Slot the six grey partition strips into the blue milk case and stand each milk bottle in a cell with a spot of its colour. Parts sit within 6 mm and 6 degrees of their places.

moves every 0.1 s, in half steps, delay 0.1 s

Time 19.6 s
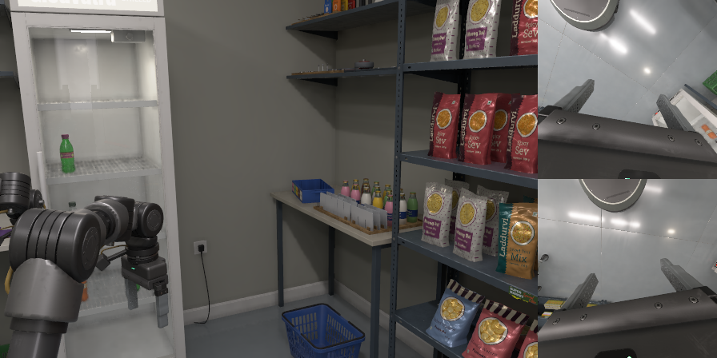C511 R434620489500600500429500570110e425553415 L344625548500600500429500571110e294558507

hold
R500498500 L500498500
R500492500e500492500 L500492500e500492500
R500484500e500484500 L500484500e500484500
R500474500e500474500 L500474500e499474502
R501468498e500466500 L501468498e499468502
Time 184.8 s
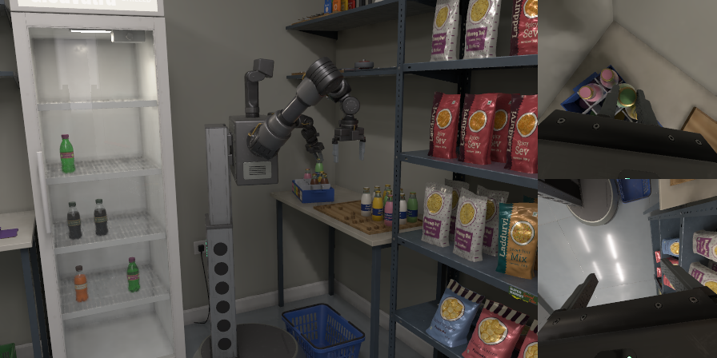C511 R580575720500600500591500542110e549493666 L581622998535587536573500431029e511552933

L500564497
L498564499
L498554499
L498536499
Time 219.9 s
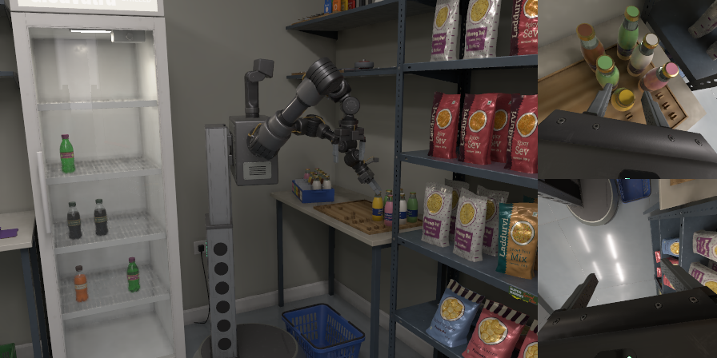C511 R580575720500600500591500542110e549493666 L640637837558579480467500406052e560555893

hold
hold
hold
L500498500500500500467
hold
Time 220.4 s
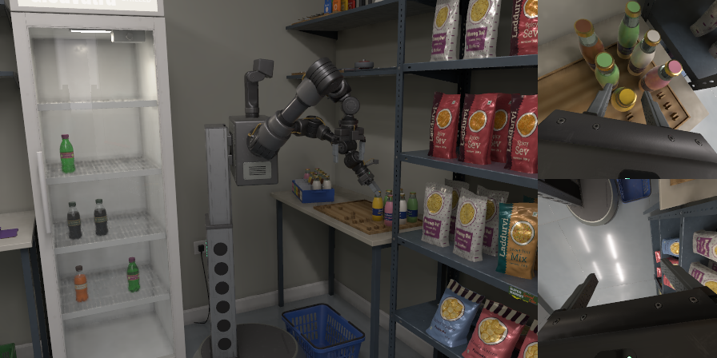C511 R580575720500600500591500542110e549493666 L640638837558579480467500406052e560556893

hold
hold
hold
hold
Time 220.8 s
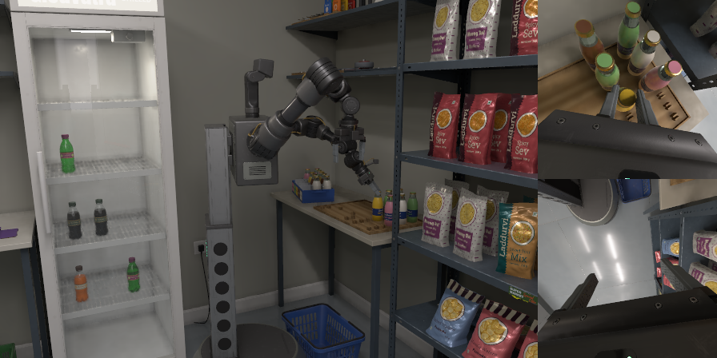C511 R580575720500600500591500542110e550493666 L640638837558579480467500406029e560556893

hold
L500496500
L500488500
L500472500
L497452500
L487434511500498500500
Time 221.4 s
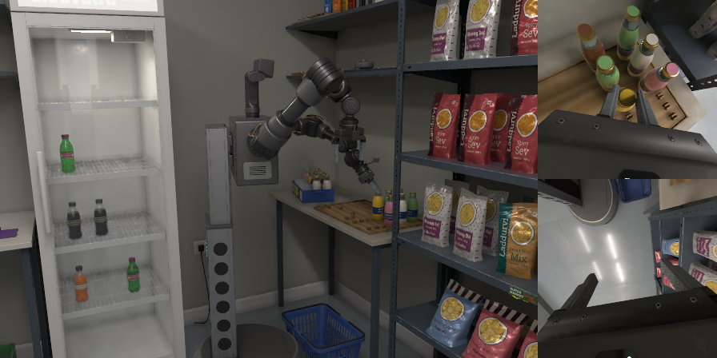C511 R580575720500600500591500542110e549493666 L640634837558579480467500406029e560553893

L473420525500496500500
L447422553500492500500e455444556
L426434577500488497500e432448579
L411448599500486497500
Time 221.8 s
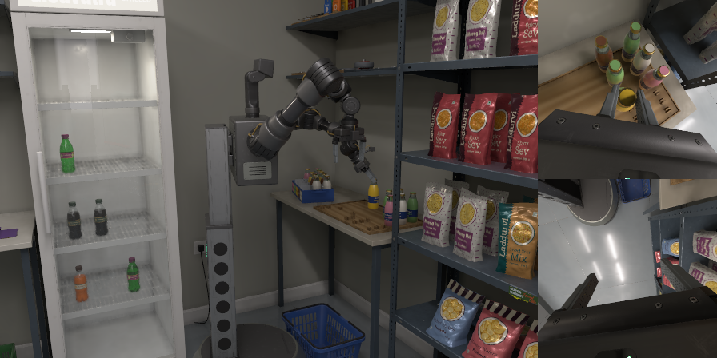C511 R580575720500600500591500542110e549493666 L631620846559579483472500404029e552543903

L405456607500486500500
L407460611500486500500
L407460611500484500500
L410462610500484500500e382490576
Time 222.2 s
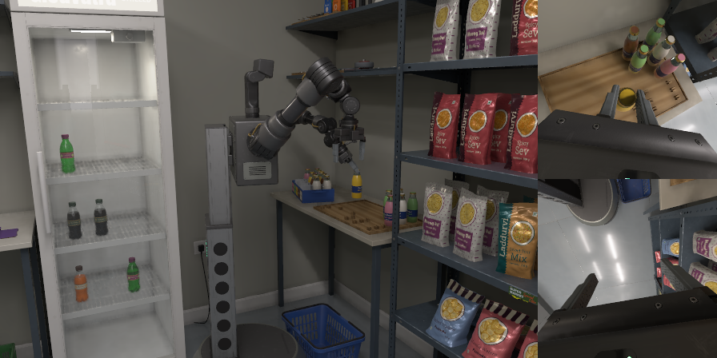C511 R580575720500600500591500542110e549493666 L613612867561579489481500402029e532539920

L412462614500484500500e375492569
L414462618500484500500
L416462619500484500500
L419464622500484500500
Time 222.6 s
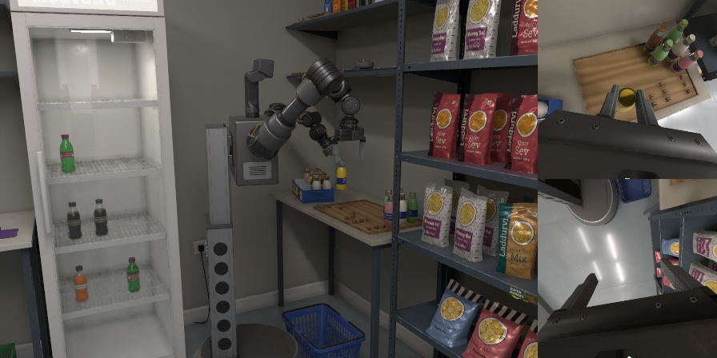C511 R580575720500600500591500542110e549493666 L596605890561579495492500400029e508539933

L422468624500484500500
L423474627500484500500
L424478628501484498500
L428478630501482498500
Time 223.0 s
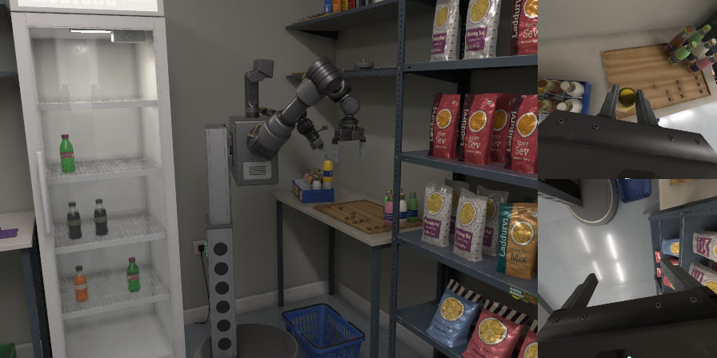C511 R580575720500600500591500542110e549493666 L582599914561579501502500400029e484548938

L431480632500482500500
L433480636500484500500
L437480634500484500500
L439482635501484498500e451536493
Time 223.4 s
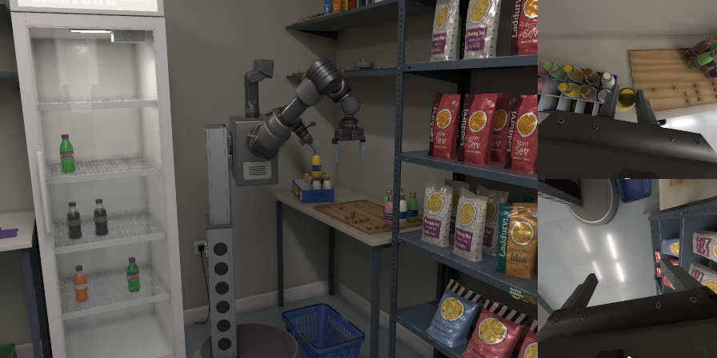C511 R580575720500600500591500542110e549493666 L569596940561579508513500401029e468556938

L440488637501484498500e466532493
L444510634501484498500
L452534627500484500500
L457566609500486500500
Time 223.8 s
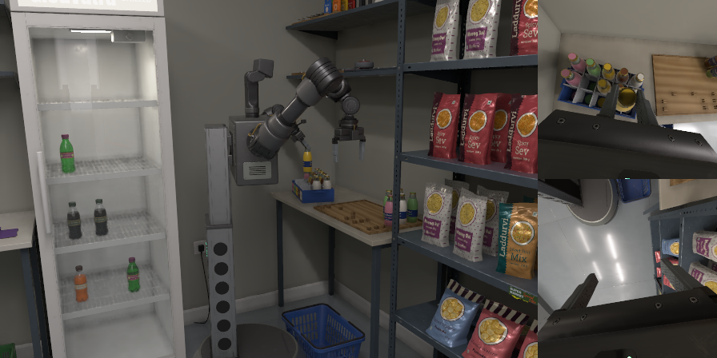C511 R580575720500600500591500542110e549493666 L558597965560579514523500403029e462561937

L470578584500490500500
L481570551
L490548525502496501500
L495522507
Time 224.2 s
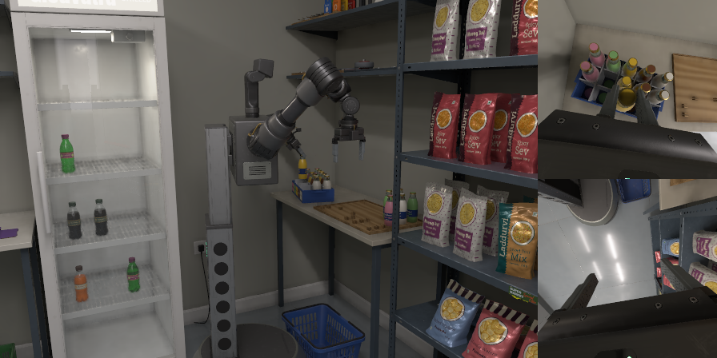C511 R580575720500600500591500542110e549493666 L554611977560579517528500404029e460563936

hold
hold
hold
hold
L500506500
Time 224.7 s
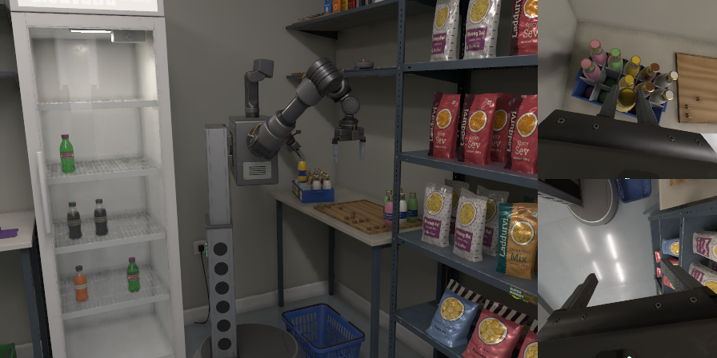C511 R580575720500600500591500542110e549493666 L554612977559579517528500404029e459563936

L500516500
L498528499e497514498
L498534499e497514498
L498540499
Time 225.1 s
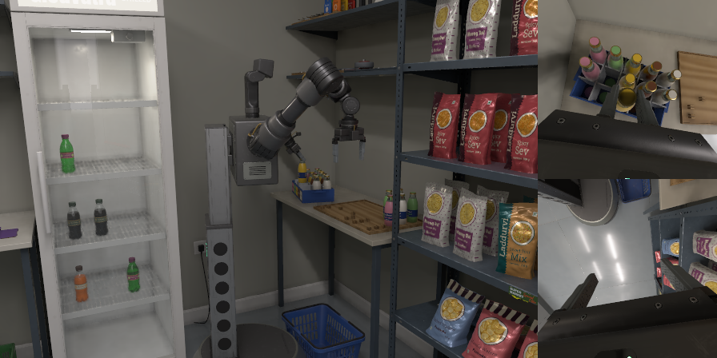C511 R580575720500600500591500542110e549493666 L554617978559579518528500404029e459565936

L498546499
L497558498
L500564497
L500562497
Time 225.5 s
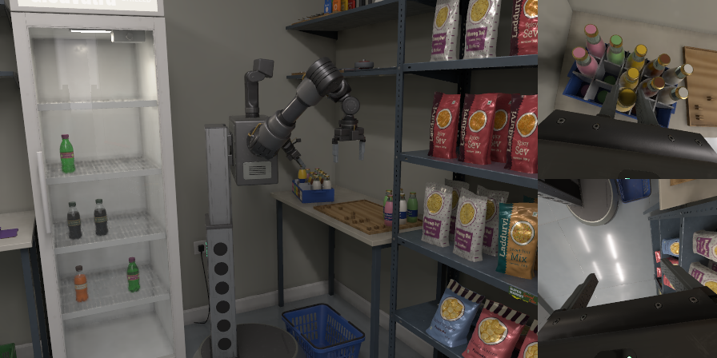C511 R580575720500600500591500542110e550493666 L554628978559579518528500404029e459565936

L498554499e509486504
L497538498e511486505
L497522498e509490504
L501506498
